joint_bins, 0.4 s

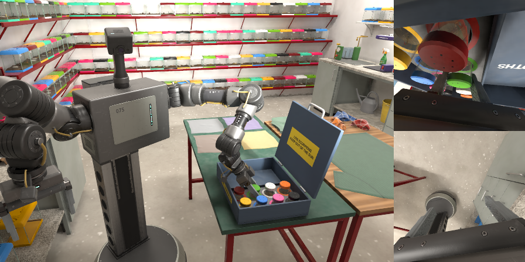R joints -28 138 28 101 -71 38 131, 473 -449 354, 0 0 -100, 0 -100 0, 110. L joints 98 27 -134 116 -73 -42 39, 535 339 61, 50 36 -79, -58 81 -1, 45. Torso joints 712. Base. Camera 1059 -509 799, -67 62 -42, 68 73 0

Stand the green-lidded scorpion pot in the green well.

128 128 128 128 128 128 128 255 128 128 128 128 128 128 129 139 128 128 128 128
